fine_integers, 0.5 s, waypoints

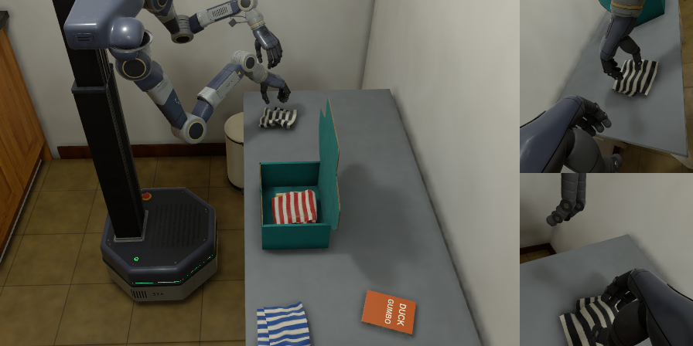R 509 63 879, 4 1 -100, 92 39 4, 36, tips 15 22 124, 21 72 125, 4 73 126, -13 73 121, -27 75 109. L 487 245 923, 2 -3 -100, -63 78 -3, 42, tips 15 -18 124, 21 -75 125, 4 -75 125, -13 -76 122, -28 -78 109. Base. Camera 399 -1558 2044, 3 72 -69, 100 -4 0
50924,6307,87893,17224,25914,490,3576,1467,2175,12438,2086,7233,12522,385,7269,12552,-1261,7309,12145,-2747,7482,10937,48699,24481,92278,-10405,29545,-507,4171,1492,-1821,12410,2070,-7467,12509,361,-7518,12499,-1256,-7569,12169,-2797,-7828,10888,0,0,0

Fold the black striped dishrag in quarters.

50820,6905,87726,18030,25443,386,3601,1491,2226,12442,2083,7240,12519,388,7277,12549,-1258,7318,12142,-2737,7420,10936,48658,24482,92233,-10407,29543,-517,4153,1507,-1806,12409,2073,-7438,12510,357,-7511,12502,-1258,-7553,12168,-2792,-7811,10889,1,-12,0
